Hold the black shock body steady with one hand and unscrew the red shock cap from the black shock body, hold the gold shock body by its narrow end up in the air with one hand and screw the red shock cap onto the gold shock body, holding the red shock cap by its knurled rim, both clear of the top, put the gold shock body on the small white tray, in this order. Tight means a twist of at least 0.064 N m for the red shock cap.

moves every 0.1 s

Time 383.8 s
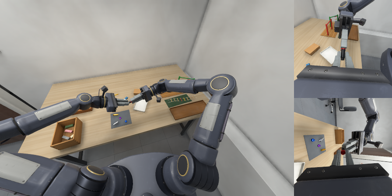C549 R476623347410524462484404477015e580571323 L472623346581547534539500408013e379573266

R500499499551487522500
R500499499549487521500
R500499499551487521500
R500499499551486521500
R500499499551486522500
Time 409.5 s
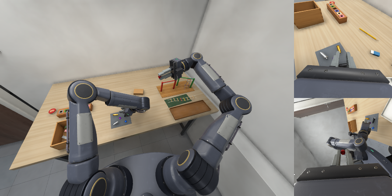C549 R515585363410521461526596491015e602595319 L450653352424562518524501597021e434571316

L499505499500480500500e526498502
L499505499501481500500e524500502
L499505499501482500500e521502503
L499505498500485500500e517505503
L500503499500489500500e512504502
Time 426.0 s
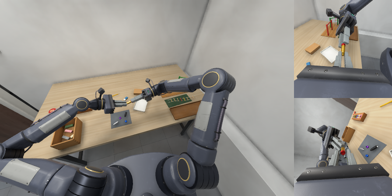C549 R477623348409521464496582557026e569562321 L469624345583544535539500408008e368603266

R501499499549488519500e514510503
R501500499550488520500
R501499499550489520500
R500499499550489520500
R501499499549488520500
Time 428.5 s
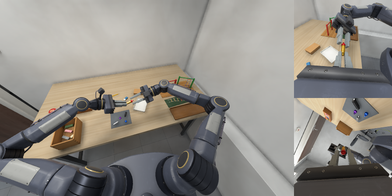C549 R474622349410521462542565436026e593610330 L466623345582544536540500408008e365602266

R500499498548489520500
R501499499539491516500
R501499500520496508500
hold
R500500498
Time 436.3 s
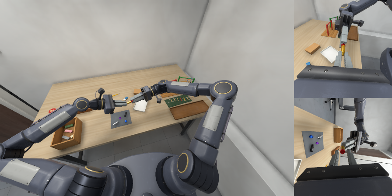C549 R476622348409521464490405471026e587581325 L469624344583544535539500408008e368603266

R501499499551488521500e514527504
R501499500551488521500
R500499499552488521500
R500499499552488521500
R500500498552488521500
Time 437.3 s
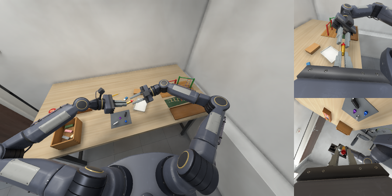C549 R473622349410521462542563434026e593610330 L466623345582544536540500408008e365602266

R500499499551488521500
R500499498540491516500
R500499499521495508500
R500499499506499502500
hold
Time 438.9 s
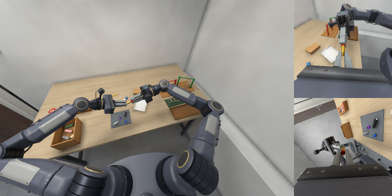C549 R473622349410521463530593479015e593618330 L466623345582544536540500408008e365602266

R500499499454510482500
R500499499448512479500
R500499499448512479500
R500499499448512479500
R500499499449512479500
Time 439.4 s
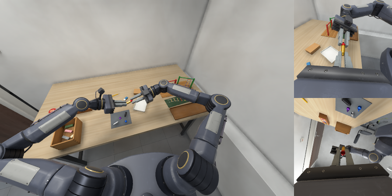C549 R473622349410521462542527414015e592603329 L465623345582544536540500408008e365602266

R501499499449512479500
R501499499448512479500
R500499500449512480500
R500499500448512479500
R500499499448512479500
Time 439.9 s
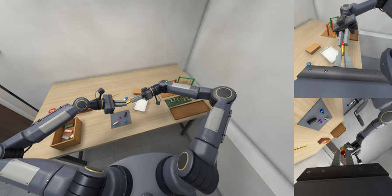C549 R473622349410521463516435425015e589588328 L466623345582544536540500408009e365602265

R500499499448512479500
R501499499448512480500
R500499500449512480500
R500499500449512480500
R500499500448512480500
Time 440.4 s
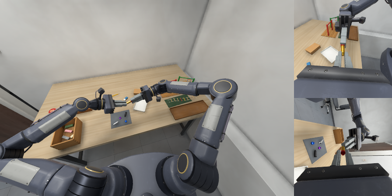C549 R473622349410522463474404508015e581576326 L465623345582544536540500408009e365602265

R500499499449512480500
R501499499449512480500
R500498499448513480500
R500498500448513480500
R500498500448512480500
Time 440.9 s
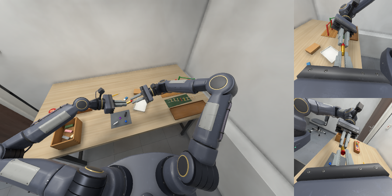C549 R476623348409521463458464583015e577569322 L469624345583544535539500408009e368603266

R500499500448512480500
R501500500449513479500e490492498
R501499499448513479500
R501499499448513479500
R500500499448512479500
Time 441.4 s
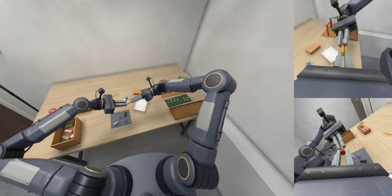C549 R476623348409521464482558579015e571564321 L469624345583544535539500408009e368603266

R500500499449512479500
R501499499449512480500
R501498499448512479500
R501499499448512480500
R500499499447512479500
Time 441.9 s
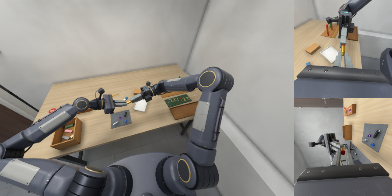C549 R476623348409522464523597501015e564560320 L469624344583544535539500408009e368603266

R500499499459510484500
R500498499480505492500
hold
R501498499499500501500
hold
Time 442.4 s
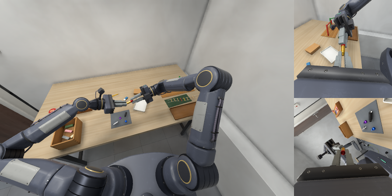C549 R476623348409522463535586463015e562559319 L469624344583544535539500408009e368603266

L501500499500500500500
R500499499500500501511
hold
hold
hold
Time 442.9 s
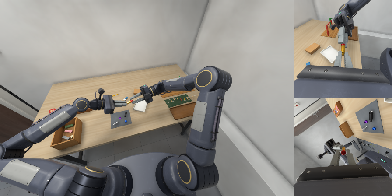C549 R476623348409521463535586464026e562559319 L469624344583544535539500408009e368604266

hold
hold
R501499499511498505500
R501499499531493512500
R501499499546489518500
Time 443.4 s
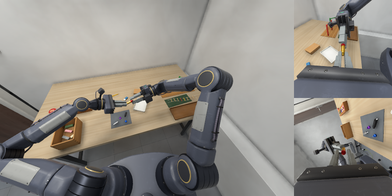C549 R476622348409521464526596490026e563559319 L469624344583544535539500408009e368604266

R500499500550488520500
R500499500552488521500
R500499499552488521500
R501499499551488521500
R501499499552488521500e515510504
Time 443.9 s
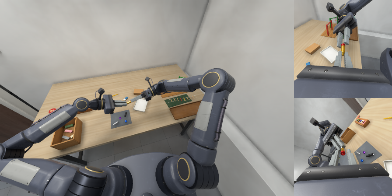C549 R476622348409521463486567573026e568562321 L469624344583544535539500408009e368604266

R500498499552488521500
R500499499552488521500
R500499499552488521500
R501499499552488521500
R501499499551488521500
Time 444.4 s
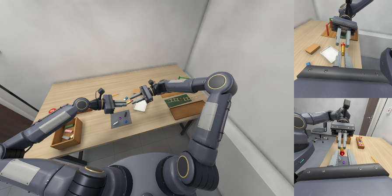C549 R476622348409521464459473587026e575567322 L469624344583544535539500408009e368604266

R501500499552488521500
R501500499551488521500
R501499498552488521500
R500499499553488521500
R500499499551488520500e514520504
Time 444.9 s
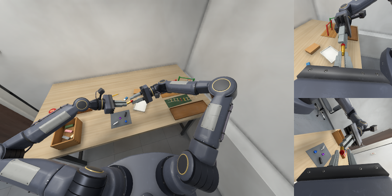C549 R476622348409521464471406518026e582575324 L469624344583544535539500408009e368604266

R500500500552488521500
R501500499552488521500
R501499499552488521500
R501499498551488520500
R500499499551488521500
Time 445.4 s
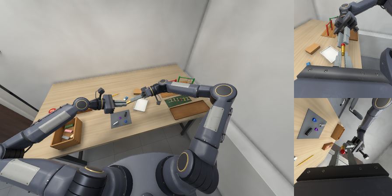C549 R474621349409521463511428432026e588585327 L467623346583544535539500408009e366603267

R500499499551488521500
R501500499551488521500
R501499499552488521500
R500499499552488521500
R500499499552489521500
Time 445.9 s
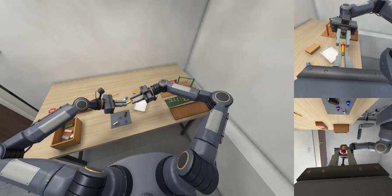C548 R474621348410521462541517411026e593599328 L467624344583544536540500408009e367603265

R500500499552488521500
R501500499552488521500
R500499499551488521500
R500499498551488521500
R500499499540491516500
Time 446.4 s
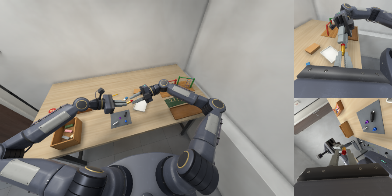C548 R474621348410521462532591473026e594615329 L467624344583544536540500408009e367603265

R501499499520495508500
R501499499506499503500
hold
hold
R500499499499500500474
hold
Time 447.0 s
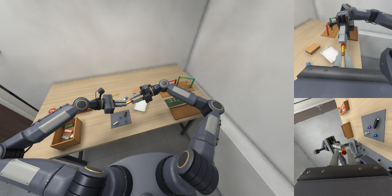C548 R474621348410521463528594483026e594618329 L467624344583544536540500408009e367603265

hold
hold
hold
hold
R500499499489502495500
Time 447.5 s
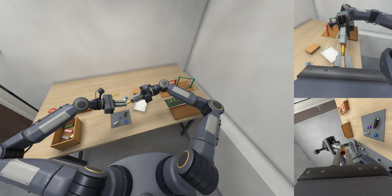C548 R474621348410521463529594482015e594618329 L467623344583544536540500408009e367603265

R500499499470507487500
R500499499455511481500
R500499499450512480500
R500499499449512480500
R500499500448512479500
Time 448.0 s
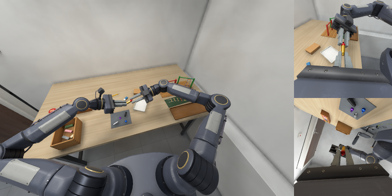C548 R474622348410521463543538418015e594605329 L467623344582544536540500408009e367603265

R500499500448512479500
R500499500448512479500
R500500499448513479500
R501499499448512479500
R501499499449512479500
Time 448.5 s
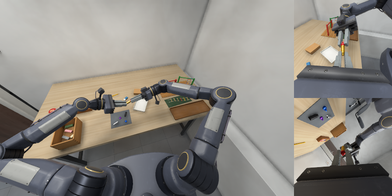C549 R474621349409521463519443420015e590590328 L467623346583544536540500408009e366603267

R500499500448512479500
R500499499448512479500
R500499499449511480500
R500499499449512480500
R500499499449512480500
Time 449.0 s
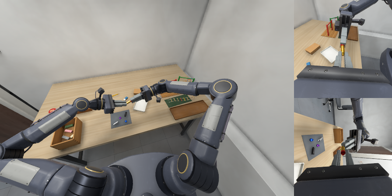C549 R474622349409522464477403499015e584577326 L467623346583544535540500408008e366603267

R500498499448512480500
R500498499448512480500
R500498500448512480500
R500499499448513480500
R500499500448513480500
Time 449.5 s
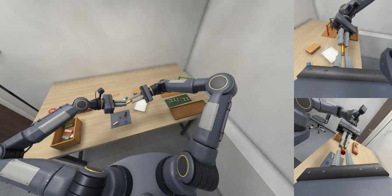C549 R474621349410522463457454578015e576569324 L467623346583544535539500408009e366603267

R500499499448513480500
R500499500448513480500
R500499500449513480500
R500499500448513479500
R500499499448512479500e490494499
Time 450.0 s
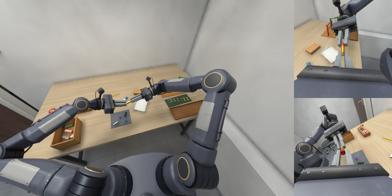C549 R474621349409521463478550584015e569563322 L467623346583544536540500408009e366603267

R501500499448512479500
R501499499449512480500
R500499499449512480500
R500499499448512480500
R500499499447512479500
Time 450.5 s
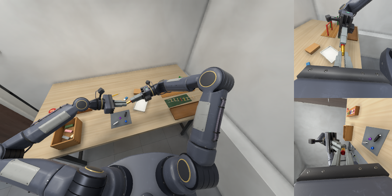C549 R476622348409521464519598510015e565560320 L469624344583544535539499408008e368603266

R500499499447512479500
R500498499459509484500
R500499499478505492500
hold
hold
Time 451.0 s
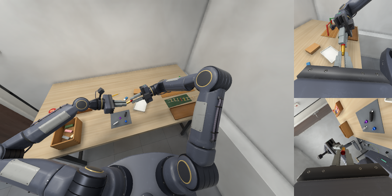C549 R476622348409521463535586464015e561559319 L468624344583544535539500408009e368603266

hold
R500499499500500501517
hold
hold
hold
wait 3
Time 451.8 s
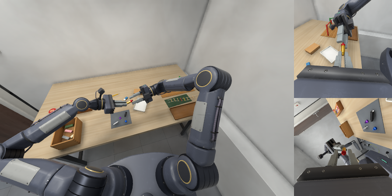C549 R476622348409521463535586463032e561559319 L469624344583544535539500408009e368603266

hold
R503499500 L499499499
R506498501 L497500498
R513497504501500500500 L496502499
R521495508504500501500 L497505503500500501500
R532492512507499503500 L502510511499500503500
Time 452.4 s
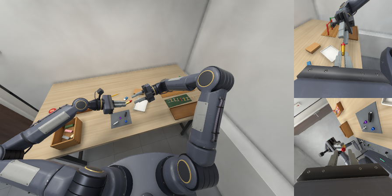C549 R481621350409521464534587465032e564559319 L467625345583544535539500408009e367604266

R541489516511497505500 L510516520498500505500
R545489518513497505500 L517522529498500506500
R543490517514497505500 L523528535497500507500e520494547
R535492513511497505500 L525534537497500507500e524500550
R523494508508498504500 L525538535498499507500e526504547
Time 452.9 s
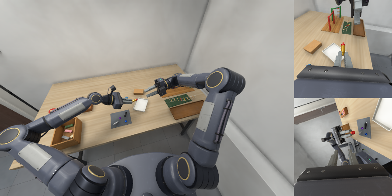C548 R499616358410521463528595486032e570559318 L474637360578554533539499408009e375602284

R513496504 L522540532498499507500
R505498500502499500500 L518537527498500506500
R501499499 L514530521499500504500
L509520513499499503500
L505511506
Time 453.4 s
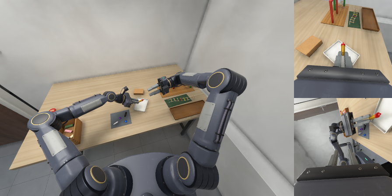C549 R502615360410521463527596490032e571559317 L483654372573561531539500408009e385605300

hold
hold
hold
L500499500
hold
hold
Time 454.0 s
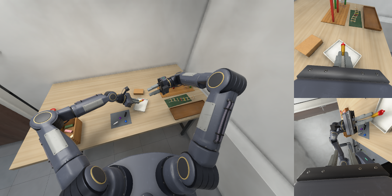C548 R502615360410521462527596490032e571560317 L483656373572562531540500408009e386605301

hold
R499499499
hold
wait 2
L500503499
L500507499
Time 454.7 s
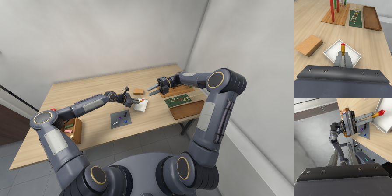C548 R502615360410521462527596490032e571559317 L483656373572562531540500408009e386605301

L500515499e500514502
L500519499
R500500499 L500520499
L500515499
L500509499
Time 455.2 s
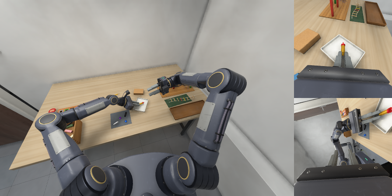C548 R502615360410521463527596490032e571560317 L483665373572562531540500408009e386611302

L500505499
hold
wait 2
L500500499500500500517
hold
hold
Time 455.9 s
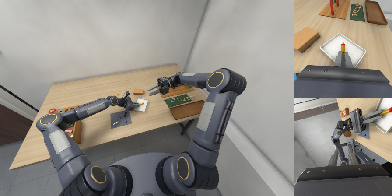C548 R502615360410521462527596490032e571560318 L483666373572561531540500408009e386612302

hold
hold
hold
L500498499
L499495499
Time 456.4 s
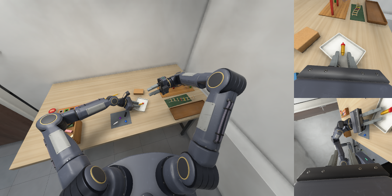C548 R502615360410521462527596490032e571560318 L483666373572562531540500408026e386612302

L497489498
L494482497
L490474495e492489490
L486466493e490487487
L483462492e489484484
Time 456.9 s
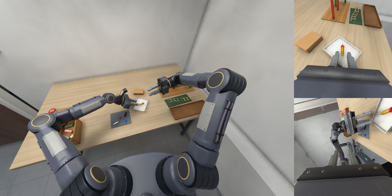C549 R500615360410521462527596490032e570559318 L477655372572562532540500408026e381606298

L483462492e490484484
L485469493
L489476494
L495487496
hold
